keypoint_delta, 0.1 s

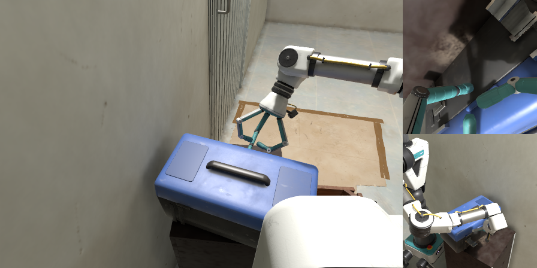R 122 605 502, -45 77 -45, -12 -55 -83, 9, tips 0 0 199, 14 8 146, -14 8 146. Camera 722, -2 71 70, 100 3 0

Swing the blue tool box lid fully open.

R496497488502503504501498497i500500500m500500500
